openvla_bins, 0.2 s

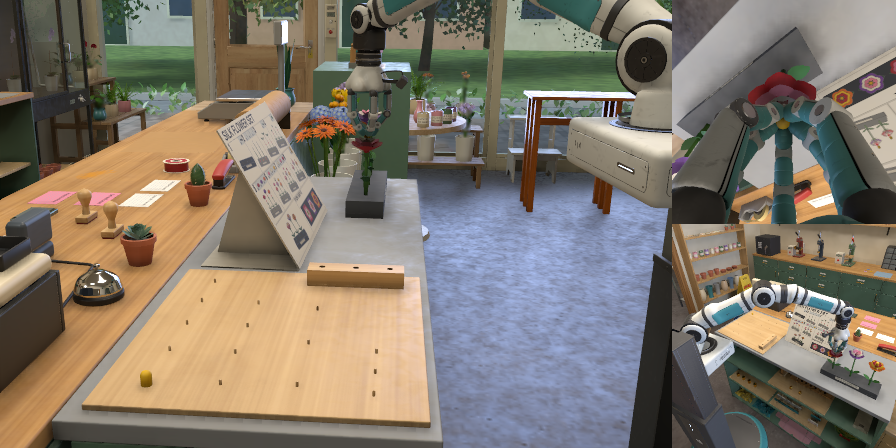R 74 -224 1741, -1 96 28, -100 -3 8, 9, tips 0 -13 147, 12 -5 146, 7 9 146, -7 9 147, -12 -4 147. Base. Camera 484, 1 -96 -29

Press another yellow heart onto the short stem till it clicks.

128 133 130 128 128 128 0 128 128 128 128 128 128 127 128 127 128 128 128 128 128 128 128 128 128
